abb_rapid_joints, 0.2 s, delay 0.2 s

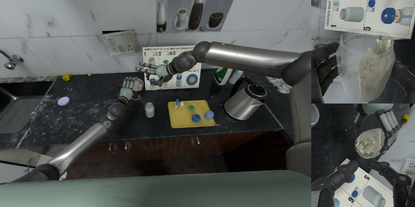R joints 91 38 -99 99 -37 3 87, 625 5 217, 29 65 -71, 30 64 71, 15, tips 0 -17 145, 23 100 131, 0 15 146, -23 101 131. L joints 14 32 -43 102 16 -19 39, 677 113 140, 94 -31 -12, -16 -9 -98, 77, tips 0 51 145, 23 -45 146, 0 -44 146, -23 -44 146. Torso joints 778. Base. Head -2 54. Camera 129 -3 675, 59 -2 -81, -4 -100 0
T_ROB_R: MoveAbsJ [91.5,37.5,-98.5,98.8,-37.2,3.1,87.1], vmax, fine, tool0;
T_ROB_R: g_MoveTo 14.9;
T_ROB_R: Set_thumb [0.0,-17.3,144.7];
T_ROB_R: Set_index [23.0,100.4,131.2];
T_ROB_R: Set_middle [0.0,15.3,146.4];
T_ROB_R: Set_ring [-23.0,100.7,131.0];
T_ROB_L: MoveAbsJ [14.1,31.6,-42.6,101.9,16.5,-18.9,38.6], vmax, fine, tool0;
T_ROB_L: g_MoveTo 77.2;
T_ROB_L: Set_thumb [0.0,50.7,144.7];
T_ROB_L: Set_index [23.0,-44.6,146.3];
T_ROB_L: Set_middle [0.0,-44.2,146.3];
T_ROB_L: Set_ring [-23.0,-43.6,146.4];
Set_torso [778.1];
Set_base [0.0,0.0,0.0];
Set_head [-2.3,53.7];

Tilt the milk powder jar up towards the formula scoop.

T_ROB_R: g_MoveTo 15.2;
T_ROB_R: Set_thumb [0.0,-17.2,144.8];
T_ROB_R: Set_index [23.0,103.3,128.3];
T_ROB_R: Set_middle [0.0,15.7,146.2];
T_ROB_R: Set_ring [-23.0,101.9,129.8];
T_ROB_L: MoveAbsJ [12.7,30.6,-39.4,100.9,11.2,-17.9,54.4], vmax, fine, tool0;
T_ROB_L: g_MoveTo 62.5;
T_ROB_L: Set_thumb [0.0,30.8,143.3];
T_ROB_L: Set_index [23.0,-34.2,145.5];
T_ROB_L: Set_middle [0.0,-35.1,145.8];
T_ROB_L: Set_ring [-23.0,-33.5,145.6];
